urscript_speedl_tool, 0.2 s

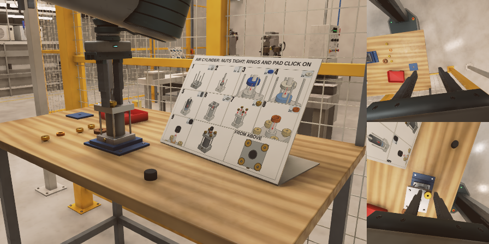R -202 156 865, 0 100 0, -56 0 -83, 39. L -640 -156 1346, 0 100 -1, -79 0 61, 70. Base. Camera 1140, 0 24 97, 100 1 0

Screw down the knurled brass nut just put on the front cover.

speedl(in_tool([-0.003, 0.002, -0.013, 0.00, 0.01, -0.04]), a=5) # right
rq_move(179) # right
speedl(in_tool([0.000, 0.000, 0.000, 0.00, 0.00, 0.00]), a=5) # left
rq_move(115) # left
set_base([0.000, 0.000, 0.00])
